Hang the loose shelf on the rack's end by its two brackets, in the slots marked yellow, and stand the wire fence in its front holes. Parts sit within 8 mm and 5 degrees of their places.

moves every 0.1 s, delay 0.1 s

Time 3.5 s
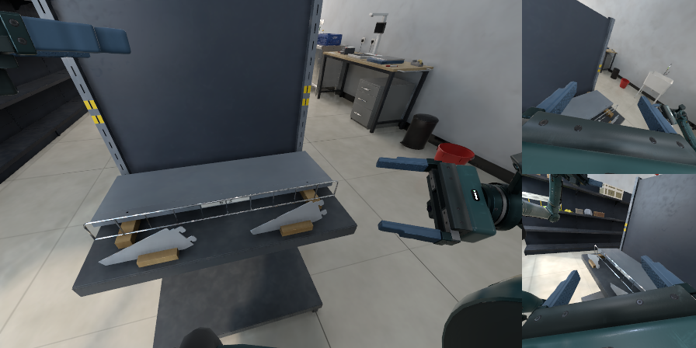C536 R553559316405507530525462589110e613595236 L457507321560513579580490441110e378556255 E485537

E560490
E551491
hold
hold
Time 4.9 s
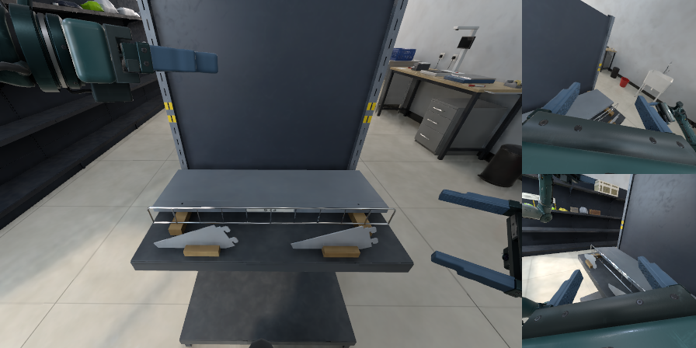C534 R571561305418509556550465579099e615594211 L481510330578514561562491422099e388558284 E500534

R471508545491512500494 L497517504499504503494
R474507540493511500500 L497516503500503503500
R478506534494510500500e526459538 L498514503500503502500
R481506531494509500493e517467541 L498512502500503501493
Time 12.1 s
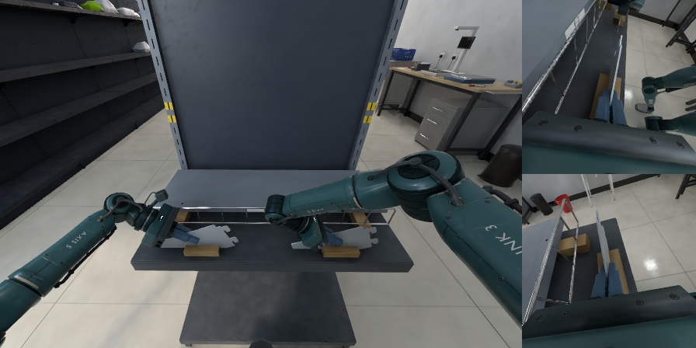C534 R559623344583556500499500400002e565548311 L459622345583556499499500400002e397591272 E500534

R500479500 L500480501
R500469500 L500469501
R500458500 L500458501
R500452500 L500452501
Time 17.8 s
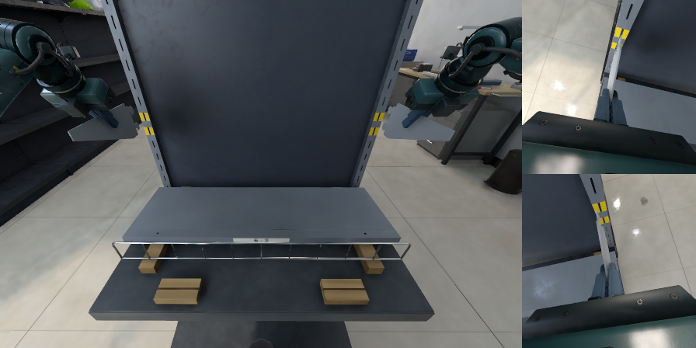C534 R599550380500584555600500500002e618518278 L406550379500584555600500500002e391546289 E500534

R501510508 L501509507
R501513512 L502512510
R501514514 L502514512
R502513514 L501513513
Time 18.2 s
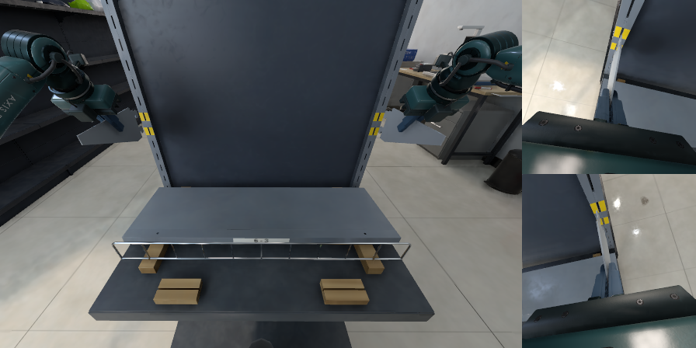C534 R599555383500584554600500500002e617519281 L407554382500584555600500500002e392548290 E500534

R501510512 L501509511
R501506509 L501505508
R500502506 L500502505
R500499503 L500499503
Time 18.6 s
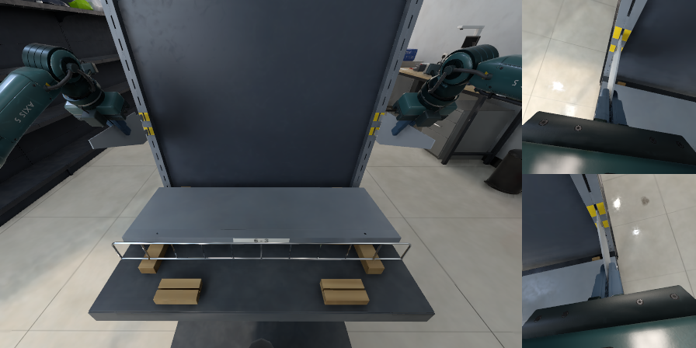C534 R600560388500584554600500500002e614521285 L407559387500584554600500500002e395549292 E500534

hold
hold
hold
R500499500 L500499500
R500499501 L500499502
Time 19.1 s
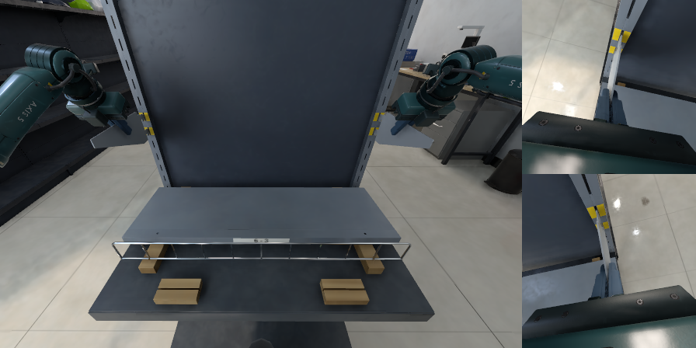C534 R600560389500584554600500500002e613521286 L407559388500584555600500500002e396548293 E500534

R499499503 L501499504
R499499505 L500499505
R500499505 L500500504
R501499503 L500499503
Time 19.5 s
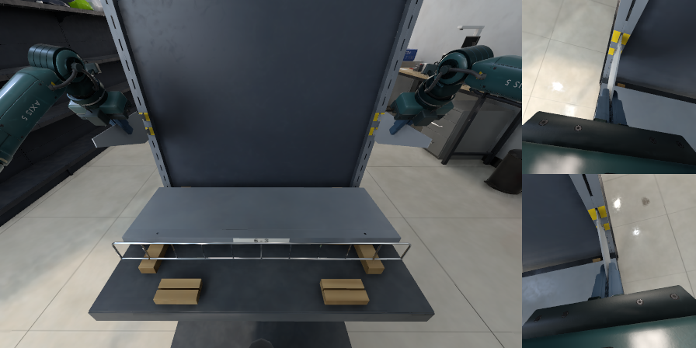C534 R599560391500584554600500500002e612522287 L407559390500584555600500500002e397548294 E500534

R500498501
hold
hold
R500499500 L500499500
hold
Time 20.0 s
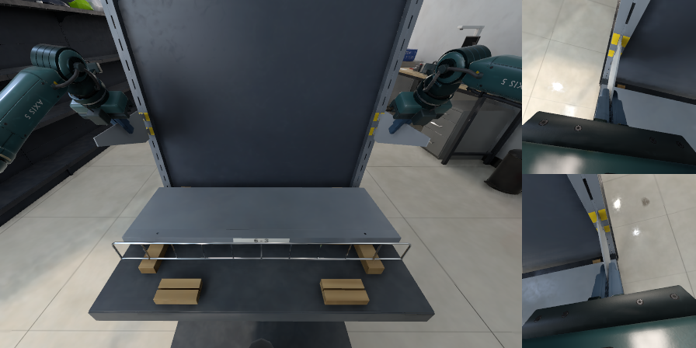C534 R600560392500584554600500500002e611522288 L408559391500584555600500500002e398547295 E500534

hold
R500499501 L500499501
R500499504 L500499504
R500499507 L500499507
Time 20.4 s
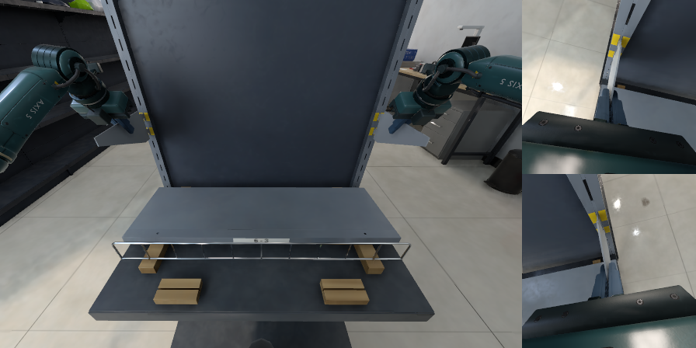C534 R600560392500584555600500500002e611522288 L408559391500584555600500500002e398547295 E500534

R500500508 L500499508
R500501506 L500500506
R500502503 L500502503
R500505501 L500505501
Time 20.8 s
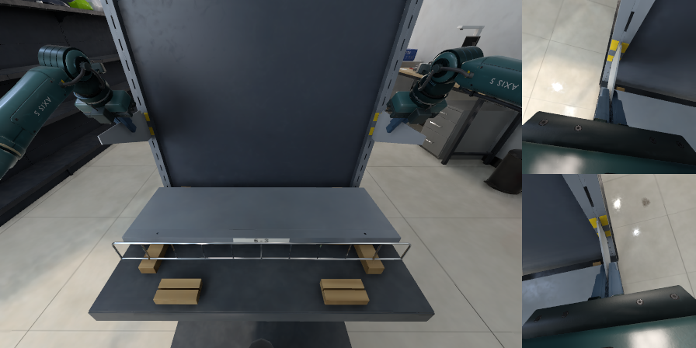C534 R600560395500584554600500500002e608522291 L407559394500584555600500500002e401546297 E500534

R500508501 L500508500
R500507500 L500506499
R500503499 L500503498
R500501498 L500500498
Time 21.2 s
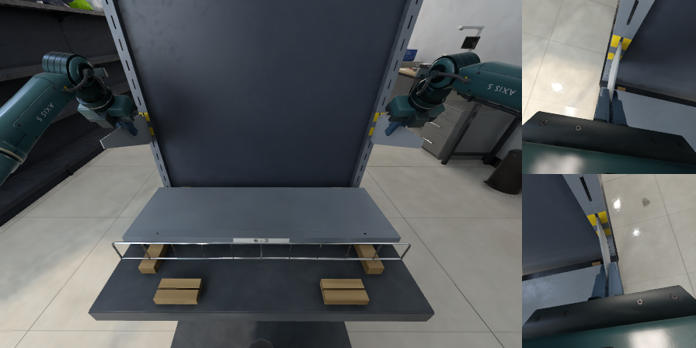C534 R600563395500584555600500500002e609523291 L408562394500584555600500500002e400548296 E500534

L500500497
R500500498 L500500497499500500500
hold
hold
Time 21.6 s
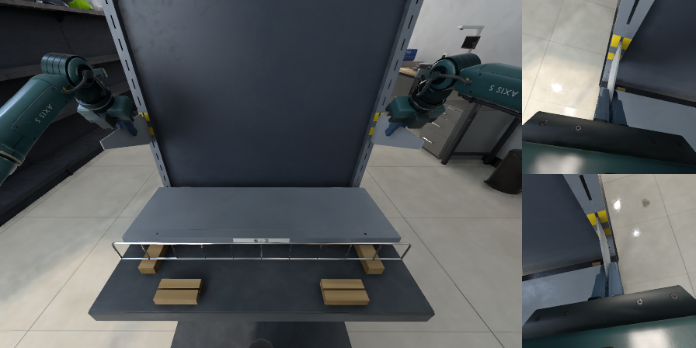C534 R600563395500583555600500500002e610523290 L407562394500583555600500500002e399548296 E500534

R500500499499500500516 L500500498499500500516
hold
R500500499
hold
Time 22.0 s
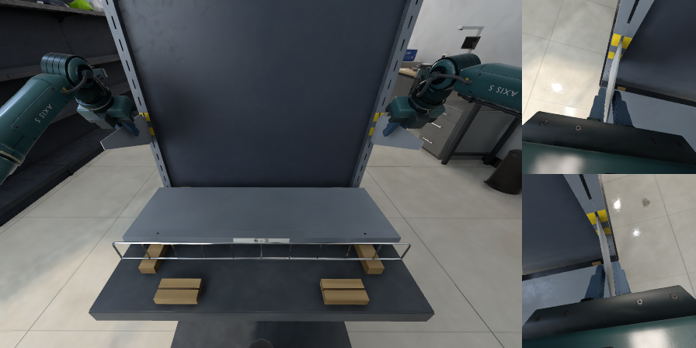C534 R600563395500584555600500500018e610524290 L407562394500583555600500500018e399548296 E500534

R500499499500500500507 L500500499499500500507
R500493496 L500493495
R501485491500500500506 L500485491500500500506
R501473483500500501500 L500473483
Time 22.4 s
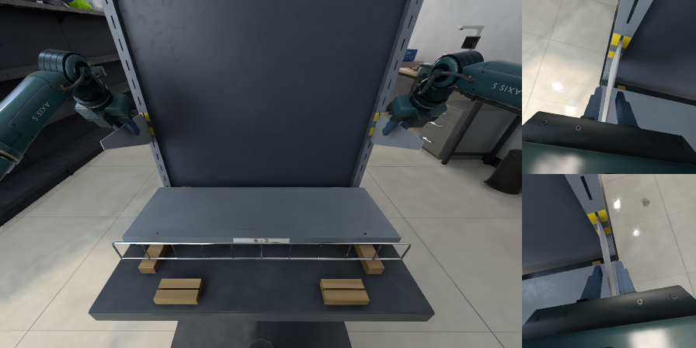C534 R600561393500584555600500500030e610523289 L407560392500584554600500500030e399548296 E500534

R502465476500500502500 L499465477500500499500
R504469471500500505500 L495469472500500495500
R507480470500501510504 L491481470500499490504
R511494470501502515500e526507469 L487494470501498485500
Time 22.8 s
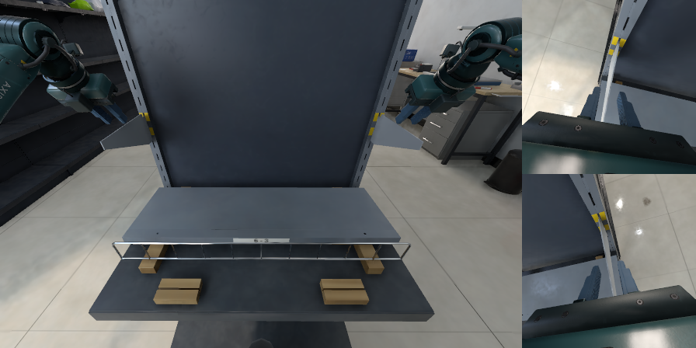C534 R601548383496583555600505500035e616519282 L406548382504583555600495501035e394544292 E500534

R513502469501502518500 L485503470501498481500
R515506469501502519500 L483507470501498480500
R515506469501502520504 L482507470501498480504
R515507469501502520500 L482507469501498480500
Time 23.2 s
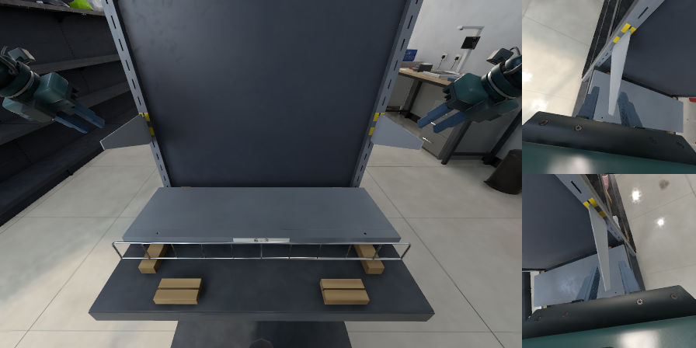C534 R607549370476579557595531497039e627524268 L400548369524579557595469503039e383550280 E500534

R515507469501502519503 L483507469502497480503
R513511472501502519500 L485511472502497481500
R510517475501502520503 L489517475501498481503
R504529481501502519500 L496528481501499481500e485494452
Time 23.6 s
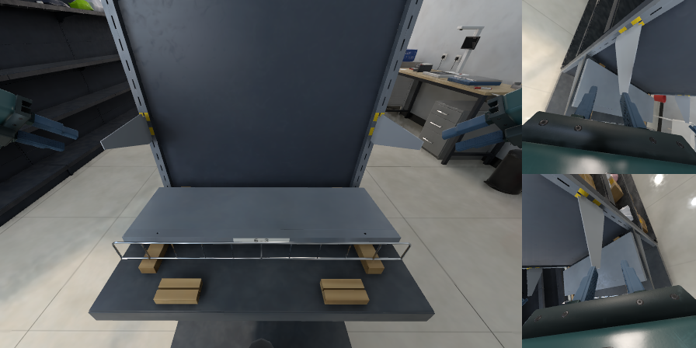C534 R613553357457568560582557495045e635534254 L393553357543567560582443506045e374554262 E500534

R498539486501502519503 L501539486501498482503
R495547489501502519500 L504547490501498482500
R493551490501502519503 L507551491502499481503
R493553491501502519500 L507553491502498481500
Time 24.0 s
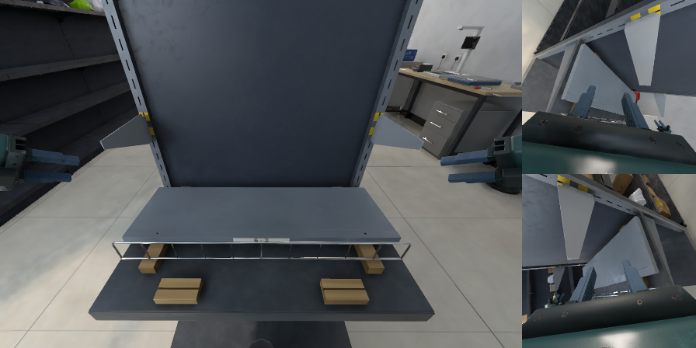C534 R612567352444554562565575494048e637542243 L393567351556555562566425506048e369550243 E500534

R493553491501502519500 L505553491501497481500
R494553491501502519500 L505553491501497480500
R494552491502502519505 L506553492501498480505
R494551492502503519500e497508525 L506553491501498481500
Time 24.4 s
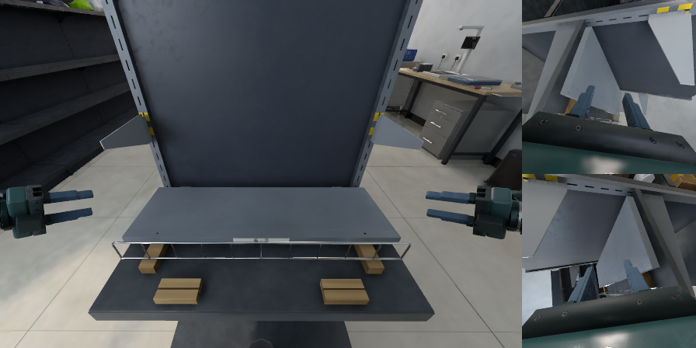C534 R609590347432536564542591493051e637545242 L396590347567535565542409507051e368550240 E500534

R495551492501503519500e493512531 L506552491502498481500
R496548493502503518500e490520535 L505550491502498482500
R496546493502503517500 L505547492501498483500
R497535495501503513500 L504537494500498487500
